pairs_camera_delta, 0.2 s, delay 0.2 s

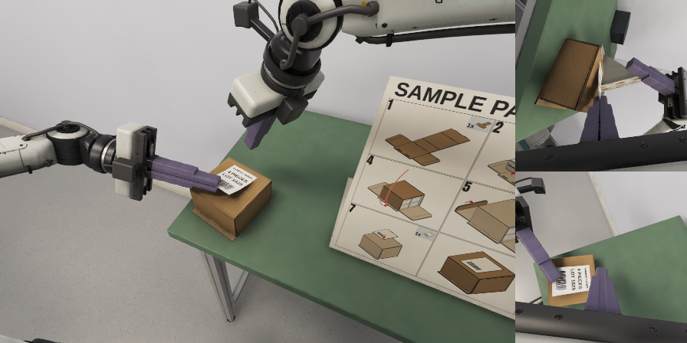R -10 -59 466, -26 39 88, 79 -44 43, 0. L -81 20 446, 96 27 4, 26 -87 -42, 0. Base. Head 14 46. Camera 427, 0 -69 -72

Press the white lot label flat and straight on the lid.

R: position x=-2 y=+3 z=+1 rotation rx=+0.1 ry=-0.1 rz=-0.1 grip=+1 | L: position x=-1 y=+1 z=+1 rotation rx=+0.0 ry=-0.1 rz=+0.1 grip=+3 | base forward=+0 left=+0 turn_left=+0.0
